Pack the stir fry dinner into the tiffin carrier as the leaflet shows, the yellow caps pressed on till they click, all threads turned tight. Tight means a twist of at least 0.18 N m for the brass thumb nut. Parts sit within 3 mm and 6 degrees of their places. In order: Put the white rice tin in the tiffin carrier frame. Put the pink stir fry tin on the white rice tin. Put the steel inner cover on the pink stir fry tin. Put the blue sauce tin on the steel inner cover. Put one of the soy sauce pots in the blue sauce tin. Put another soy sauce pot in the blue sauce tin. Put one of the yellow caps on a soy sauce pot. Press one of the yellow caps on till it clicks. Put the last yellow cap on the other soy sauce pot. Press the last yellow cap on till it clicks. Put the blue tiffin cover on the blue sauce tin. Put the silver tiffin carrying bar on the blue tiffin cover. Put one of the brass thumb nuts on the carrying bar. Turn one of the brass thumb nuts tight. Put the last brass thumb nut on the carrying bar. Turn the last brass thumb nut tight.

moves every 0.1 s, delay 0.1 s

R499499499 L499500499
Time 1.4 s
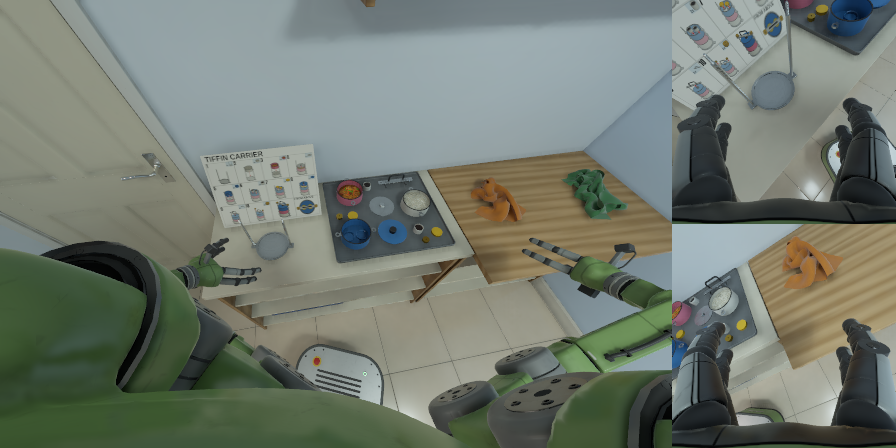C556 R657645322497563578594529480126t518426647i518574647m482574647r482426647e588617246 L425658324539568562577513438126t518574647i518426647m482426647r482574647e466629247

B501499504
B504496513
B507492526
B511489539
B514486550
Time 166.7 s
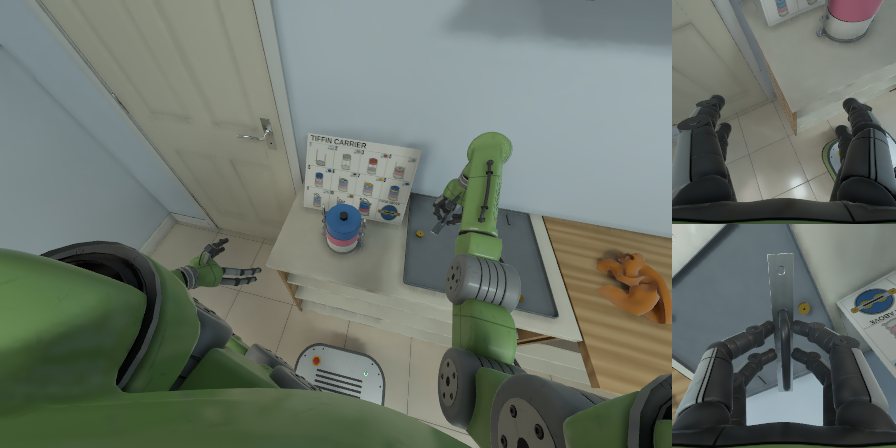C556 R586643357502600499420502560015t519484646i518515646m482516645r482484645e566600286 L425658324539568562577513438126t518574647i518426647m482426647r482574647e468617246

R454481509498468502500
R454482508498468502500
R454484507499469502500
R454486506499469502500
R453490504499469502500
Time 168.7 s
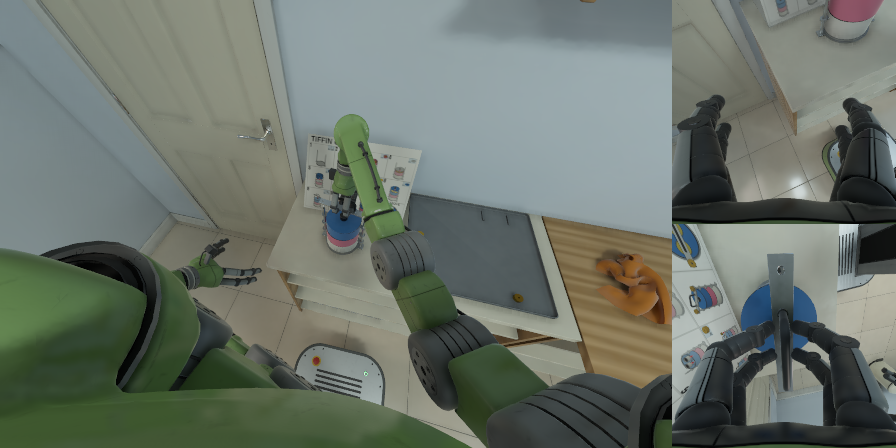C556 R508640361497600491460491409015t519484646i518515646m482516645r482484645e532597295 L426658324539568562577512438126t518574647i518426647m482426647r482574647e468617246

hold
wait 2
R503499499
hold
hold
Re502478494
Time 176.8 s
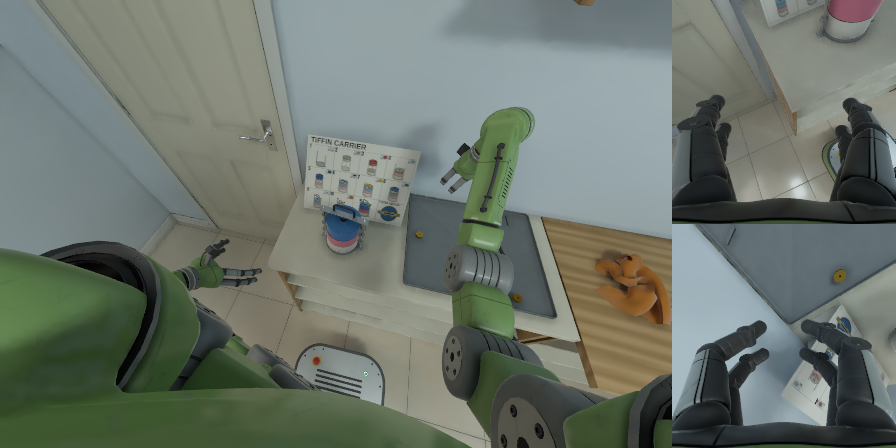C556 R599627377511593534420528448037t519474647i518527647m482526646r482473646e570604292 L425659324539568562577513438126t518574647i518426647m482426647r482574647e468619246

R540525473494509501500
R537527470493509502500
R535528468492508503500
R533528467492508503500
R531527465492508504500
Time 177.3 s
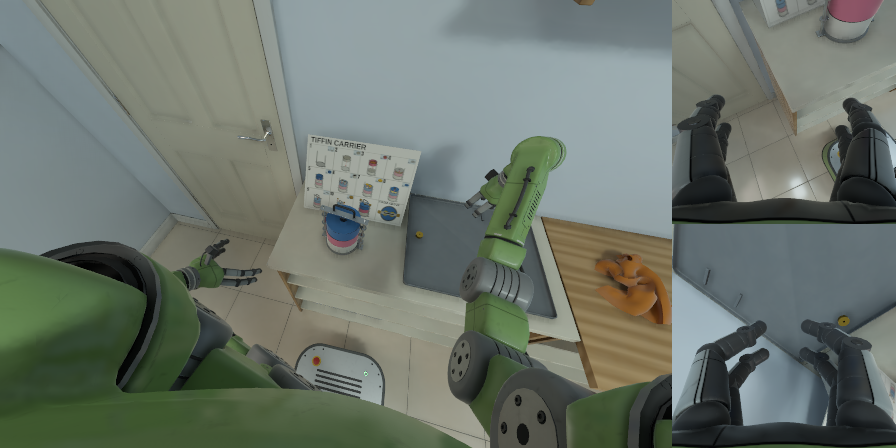C556 R622643360511598519410518459037t519474647i518527647m482526646r482473646e580609284 L425659324539568562577513438126t518574647i518426647m482426647r482574647e468619246

R530527463492507504500
R529526461492507504500
R527525460493507504500
R525525459494507503500
R524524457495507503500
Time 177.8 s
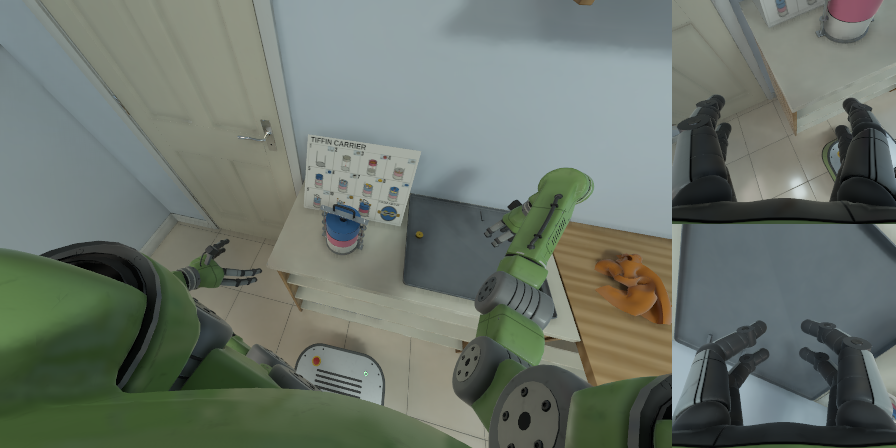C556 R636657341504600506405506469037t519474647i518527647m482526646r482473646e586611278 L425659324539568562577513438126t518574647i518426647m482426647r482574647e467619246

R524523456496507503500
R522522456497506502500
R520521457498506501500
R517519461499505501500
R513515467499504500500
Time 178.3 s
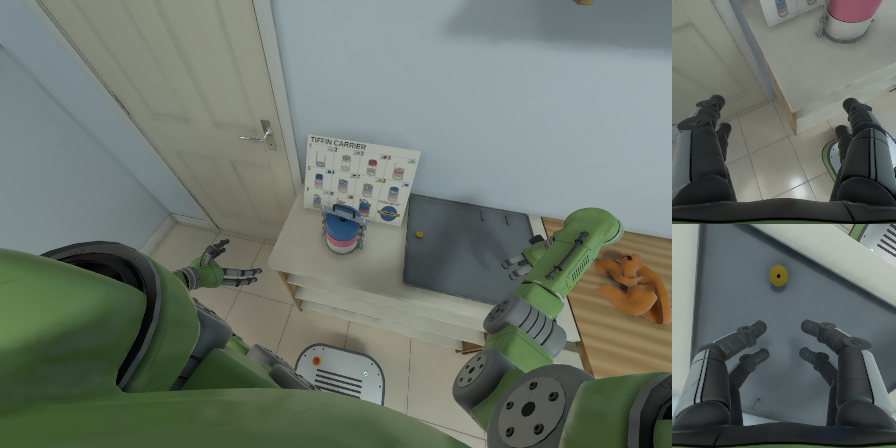C556 R648669317500600500402500481037t519474647i518527647m482526646r482473646e590617268 L425659324539568562577513438126t518574647i518426647m482426647r482574647e467619247

R509510476500503499500
R505506485
R502502492500501500500
hold
hold
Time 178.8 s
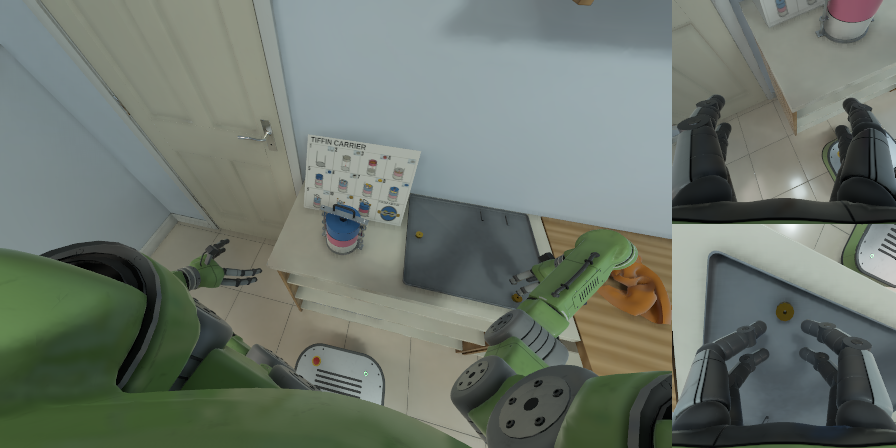C556 R652674308500600500401500485037t519474647i518527647m482526646r482473646e591620262 L425659324539568562577513438126t518574647i518426647m482426647r482574647e467619247

hold
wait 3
R497499500
hold
hold
hold
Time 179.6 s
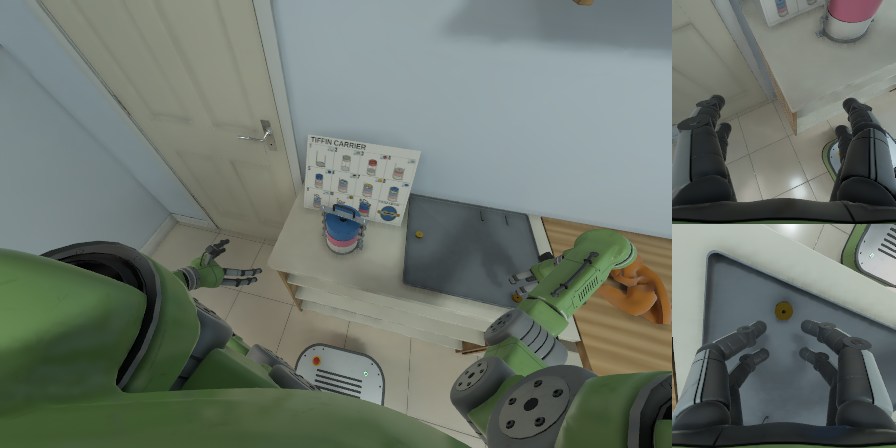C556 R652674309500600500401500485037t519474647i518527647m482526646r482473646e591621262 L425659324539568562577513438126t518574647i518426647m482426647r482574647e467619247

R499512498
R498524497499500500500
R498527498
R499522499
R499516499
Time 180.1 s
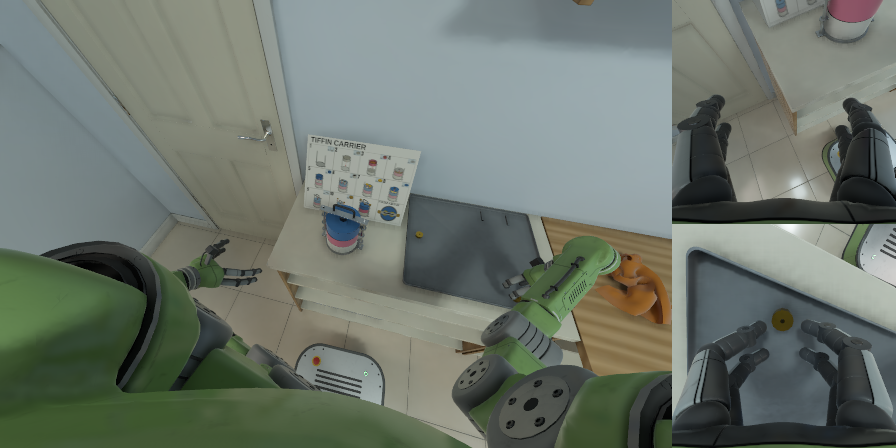C556 R651684308500600499401499485037t519474647i518527647m482526646r482473646e590623262 L425659324539568562577513438126t518574647i518426647m482426647r482574647e467619246

R498511499
R498505499
hold
hold
Rt500503500i500497500m500498500r500502500
Rt500505500i500495500m500492500r500507500
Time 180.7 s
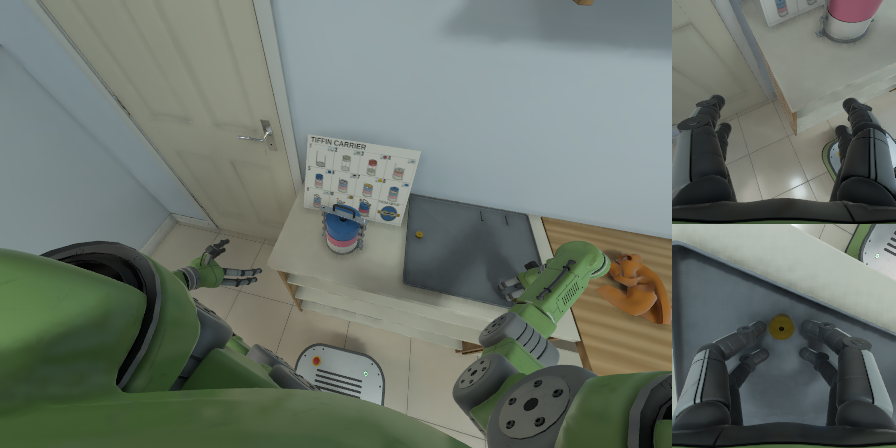C556 R651687308500600499401500485037t519474647i518527647m482526646r482473646e590624261 L425659324539568562577513438126t518574647i518426647m482426647r482574647e467619247

Rt500505500i500495500m500496500r500509500
Rt500505500i500495500m500496500r500504500
Rt500499500i500495500m500496500r500504500
Rt500501500i500499500m500499500r500500501
Rt500507498i500491497m500492498r500509498
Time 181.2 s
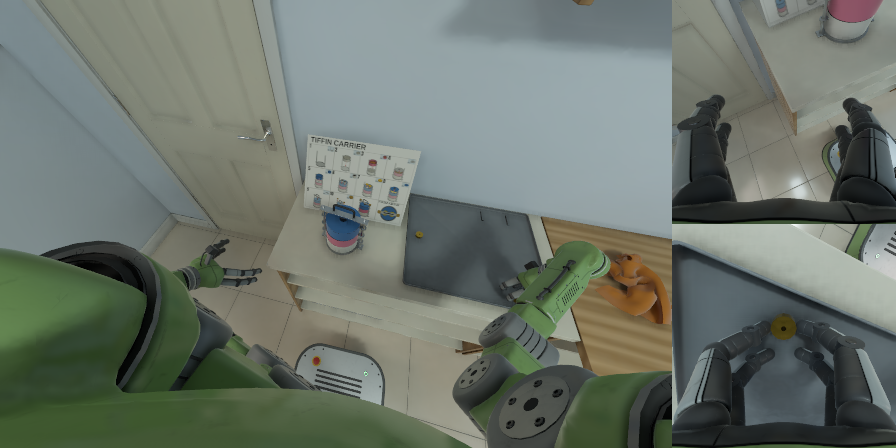C556 R651687308500600499401500485027t519478647i518521647m482519646r482481646e590624261 L425659324539568562577513438126t518574647i518426647m482426647r482574647e467619247

Rt500514495i500483493m500485494r500517493
Rt500517493i500477490m500480491r500521490
Rt500515494m500486494r500514493
Rt500514495i500480492m500494498r500506498
Rt500509497i500487496m500501501r500499501
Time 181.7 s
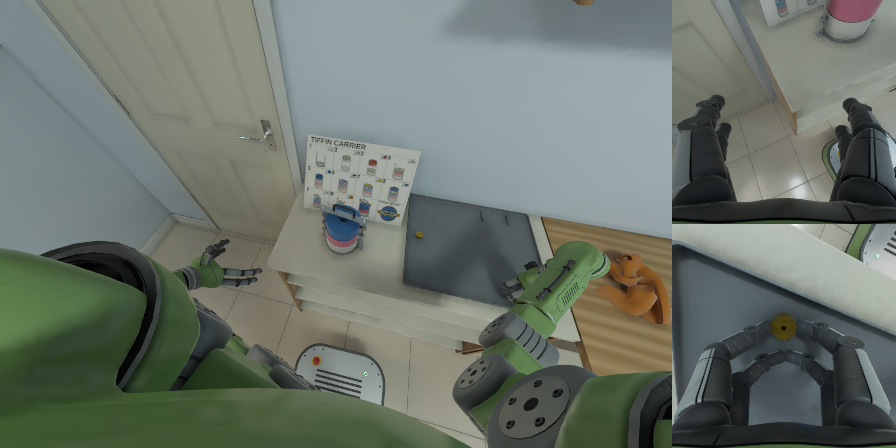C556 R651687308500600499401500485022t519481646i518519646m482507642r482495641e590624261 L425659324539568562577513438126t518574647i518426647m482426647r482574647e467619246

Rt500507498i500489497m500503502r500497502
hold
hold
R499486499
R499473500
R494469506500498500500t500509497i500488496m500499499r500501500
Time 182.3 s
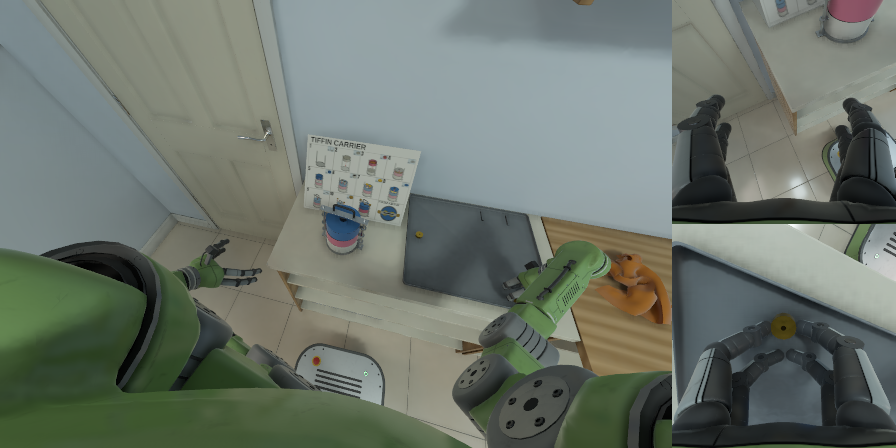C556 R651684308500600500401500485023t519480646i518520646m482510643r482492643e589623261 L425659324539568562577513438126t518574647i518426647m482426647r482574647e467619246

R488472512500495500500t500511497i500485495m500496499r500503499
R479477521500492500500t500512496i500483494m500494498r500506498
R472481528500490500500t500514495i500480493m500493497r500507497
R467482533500487501500t500511496i500484495m500497499r500503499
R463481535500486501500t500508497i500489496m500502500r500498500
